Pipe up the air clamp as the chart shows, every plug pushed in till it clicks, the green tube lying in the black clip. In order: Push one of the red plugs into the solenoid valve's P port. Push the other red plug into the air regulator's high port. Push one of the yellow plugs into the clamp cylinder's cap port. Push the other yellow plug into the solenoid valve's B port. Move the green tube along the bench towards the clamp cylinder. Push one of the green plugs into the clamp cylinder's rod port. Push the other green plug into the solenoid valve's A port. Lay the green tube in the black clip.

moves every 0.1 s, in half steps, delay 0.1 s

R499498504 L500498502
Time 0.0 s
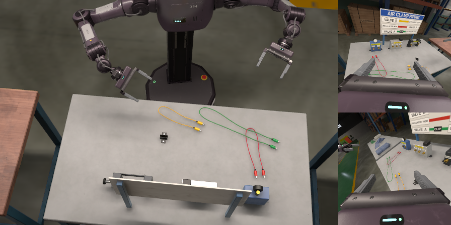C563 R467908482585539463449536422110e387898579 L612896499452540422413491549110e640907617

B503497498
B509490494
B518480488
B526470482
B532463478
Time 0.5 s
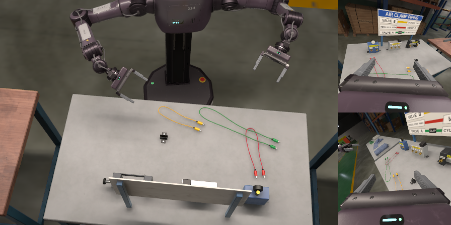C563 R459907478583539461447536423110e382898577 L605896491450539423415491551110e636906610

B537457475
B540454473
L501498506 B540454473
B538456474
B534460476
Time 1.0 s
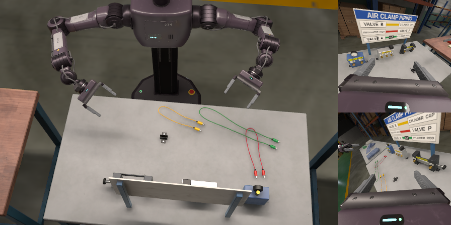C563 R418908459579539452439536429110e352898567 L563896456442540429421491560110e608907569

B529466479
R503498508 B523473483
B516482489
B507492495
hold
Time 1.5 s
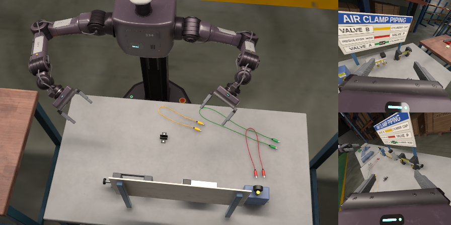C563 R396908452576539448436537433110e337899563 L542896441438540433424491565110e593907552

hold
hold
hold
hold
hold
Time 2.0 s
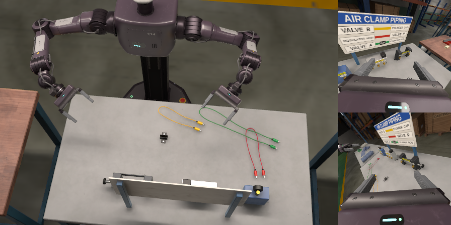C563 R398908453576539448436536433110e338898563 L544896442438540433424491564110e594907552

hold
hold
hold
hold
hold
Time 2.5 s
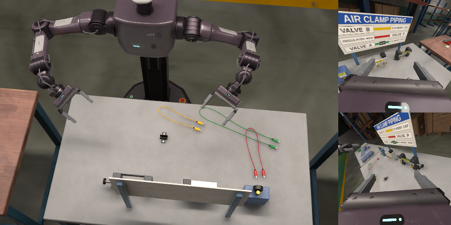C563 R398908453576539448436536433110e337898563 L543896442438540432424491564110e593907552

L496500498
L494502496502500500500
L490504496e501498488
L488506491502500500500e501498484
L487510487504502500500e503492482
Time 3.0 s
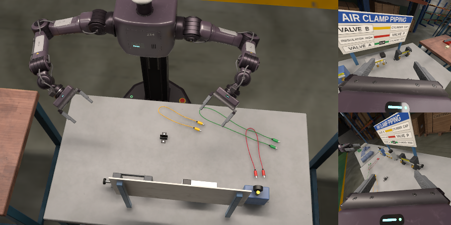C563 R398908453576539448435536433110e337898563 L541897440438541433424490564110e594906551

L485512485506502500500e503488480
L481512483506500500500e503488480
L481516481506498498500e503486478
L483520481506498498500e503484478
L485522479506498498500e503480478
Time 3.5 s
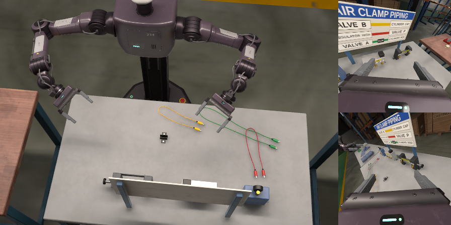C563 R398908452576539448435536433110e337898563 L537901434438545436424487564110e594904545

L489524478508496496500e503476476
L493526478508494494500e503474476
L499530478508494494500e503474478
L507534478508492492500e503472480
L515534481510488492500e505466486
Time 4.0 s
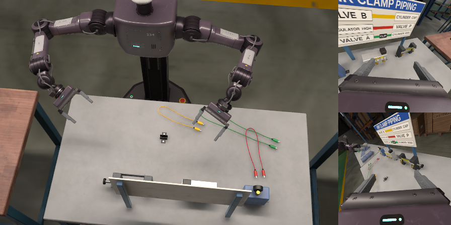C563 R398908452576539448435536433110e338898563 L535909427443553437421485559110e595898539

L523534481510486492500
L535536483508486490500e502472490
L545538486508484490500e502472494
L555540488508480490500e504470500
L562536491507478488500e504472502
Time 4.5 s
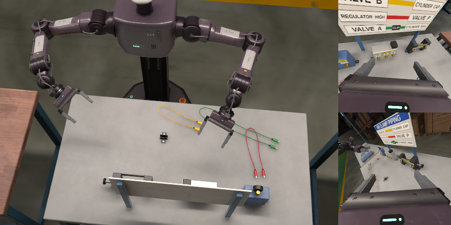C563 R398908452576539448436536433110e338898563 L544919421457563435412487546110e596889537

L570536495508478490500e504482504
L576536499508478490500e504486506
L580534503506476490500
L584532508506474492500
L585530514506476494500
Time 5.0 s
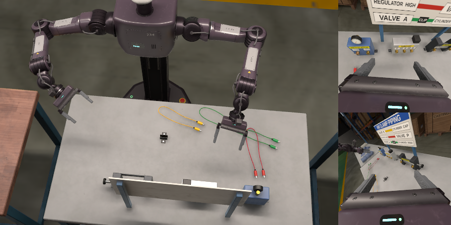C563 R398908452576539448436536433110e338898563 L565929420478571433403493525110e597882539

L583528518504476494500e503486514
L579526519504476494500e503494514
L575524521504478494500e503498514
Re502496498 L571522523502480496500e501504514
L563520525502482496500e501506514
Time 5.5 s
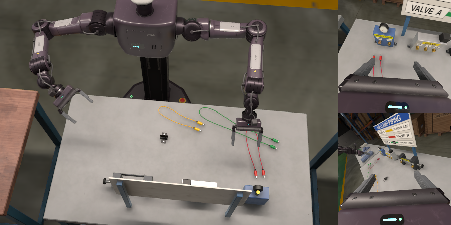C563 R398908452576539448436536433110e337899563 L587937424497574433400498502110e597877545

L561522525502482496500e503506512
L551522524502484498500e502504510
L539512520502488498500
L529510517502490498500
L519506513
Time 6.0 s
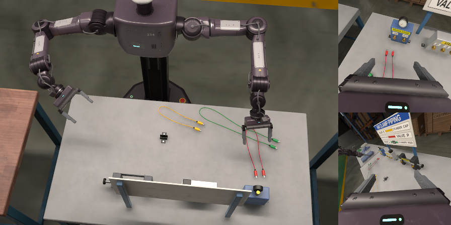C563 R398908452576539448435536433110e338899563 L601942430508576435401500488110e598877549

L512504509500496500500
hold
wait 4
L498496504
hold
hold
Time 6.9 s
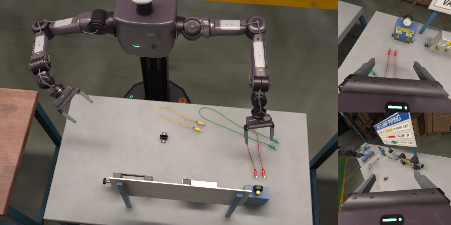C563 R398908452576539448435536433110e338899563 L603943431509576435401500486110e598877550

hold
L498516490500500500460
L499538476500500500460
L502560462500500500460
L502572452500498500500
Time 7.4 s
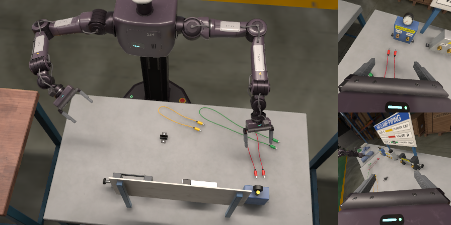C563 R398908453576539448436536433110e338899563 L603949427509576436401500486109e598879547

L502576448500498500460
L502578450500498500460
L502574452498498500460
L500566456e477536439
L499550468
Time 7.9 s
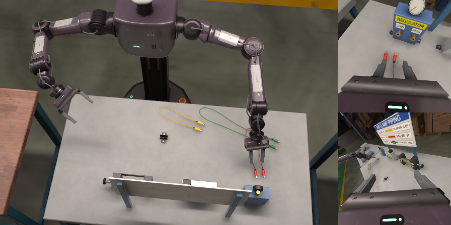C563 R398908452576539448435536433110e338899563 L604971412510576436401499484038e594890530

L501528478
L500514492500498498500
L500502500
hold
hold
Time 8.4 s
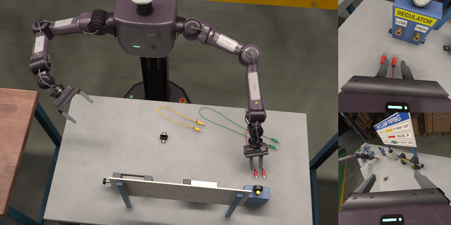C563 R398908452576539448435536433110e338899563 L604977408511576436401500484034e591894522

L500510496500506500500
L500524490500512500500
L502530490498512500500
L500530492498510500500
L500528496
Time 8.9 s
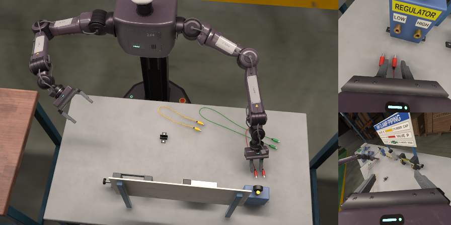C563 R398908452576539448435536433110e338899563 L605982406506576435400500491034e589897520

L500522498
L498510500
L500502500500500500500
hold
hold
hold
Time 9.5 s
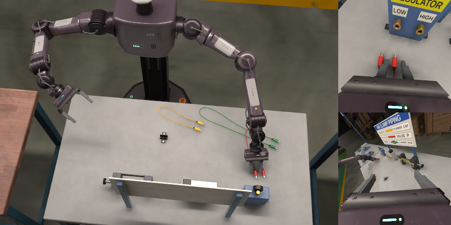C563 R398908453576539448436536433110e338899563 L605986405505576435400500493034e587900517

L500500500500500500466
hold
hold
hold
hold
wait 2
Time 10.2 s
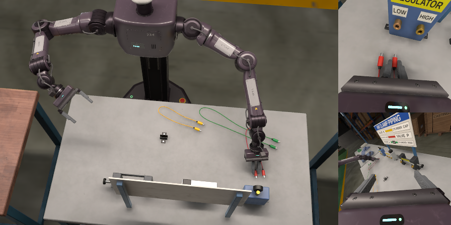C563 R398908453576539448436536433110e338899563 L605986405505576435400500493013e587900517

hold
L498474500
L494448502500502500500
L478426509500506500500
L453422516500508502500
L427440521500508502500
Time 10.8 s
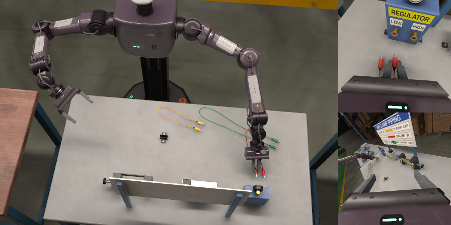C563 R398908452576539448435536433110e338899563 L603977405503576435400500495013e590895521

L407468524500506500500
L397488526500506500500
L395492528500506500500
L397492528500506500500
L397492526500508500500
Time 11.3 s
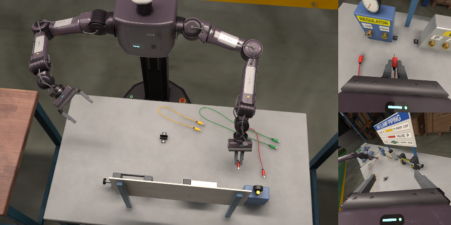C563 R398908452576539448436536433110e338899563 L578968412499576435400500501013e593891527

L397498518500508500500
L402506506500506500500
L421518481500508500500
L444528456500508502500
L470528453e470520449
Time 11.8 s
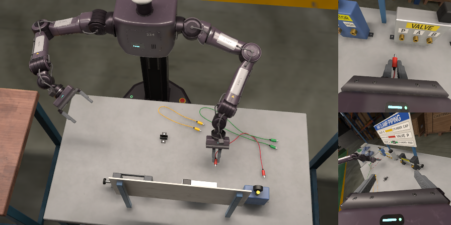C563 R398908453576539448436536433110e338899563 L551969413495576435400500508013e591894522

L487518465500502500500
L499506482
L500500498
hold
hold
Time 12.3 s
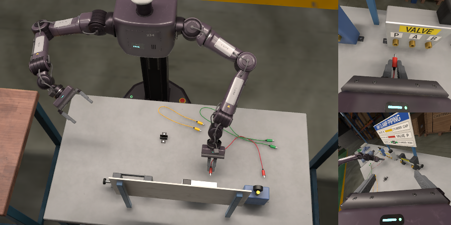C563 R398908452576539448435536433110e338899563 L547974405493576435401500510013e586897514

hold
hold
L502500500
hold
hold
